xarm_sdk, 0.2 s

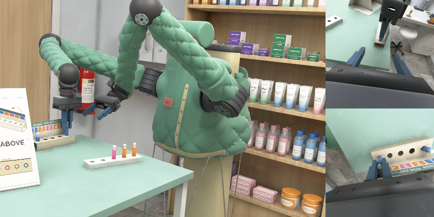R 632 -141 71, 0 1 -100, 99 14 0, 14. L 500 -156 100, 88 12 -46, 14 -99 -1, 80. Camera 1449 1197 467, -70 -69 -19, -71 70 8
right.set_servo_cartesian([632.3, -140.5, 71.0, 179.9, -0.4, 98.2])
right.set_gripper_position(106)
left.set_servo_cartesian([499.8, -156.4, 99.6, -179.2, -62.8, 7.2])
left.set_gripper_position(620)

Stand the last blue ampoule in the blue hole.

right.set_servo_cartesian([631.9, -140.5, 64.3, 179.9, -0.4, 98.2])
right.set_gripper_position(75)
left.set_servo_cartesian([499.5, -156.5, 99.7, -179.2, -62.9, 7.2])
